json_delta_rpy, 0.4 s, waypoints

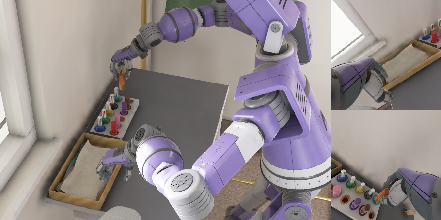R 575 -238 158, 1 0 -100, 100 0 1, 12, tips 15 33 124, 24 62 125, 6 60 125, -10 43 56. L 441 215 119, 1 0 -100, -100 0 -1, 42, tips 15 -18 124, 21 -75 125, 4 -75 125, -12 -76 122. Base. Camera 66 1254 1281, 17 -76 -63, -97 -25 4

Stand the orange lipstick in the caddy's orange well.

{"right": {"position": {"x": -19.4, "y": 69.4, "z": -4.1}, "rotation": {"roll": 0.0, "pitch": 0.1, "yaw": 0.1}, "grip": 0.00, "thumb": {"thumb_x": -0.4, "thumb_y": 8.9, "thumb_z": -2.9}, "index": {"index_x": -0.7, "index_y": -4.9, "index_z": -1.7}, "middle": {"middle_x": 0.7, "middle_y": -4.3, "middle_z": -2.3}, "ring": {"ring_x": 0.0, "ring_y": 0.0, "ring_z": -0.1}}, "left": {"position": {"x": 0.7, "y": 0.6, "z": -0.1}, "rotation": {"roll": 0.2, "pitch": -0.6, "yaw": 0.0}, "grip": 0.45, "thumb": {"thumb_x": 0.4, "thumb_y": 0.3, "thumb_z": 0.7}, "index": {"index_x": 0.0, "index_y": -0.1, "index_z": 0.8}, "middle": {"middle_x": 0.0, "middle_y": 0.2, "middle_z": 0.0}, "ring": {"ring_x": 0.1, "ring_y": 0.4, "ring_z": -0.1}}, "base": {"forward": -0.1, "left": -0.2, "turn_left": 0.0}}
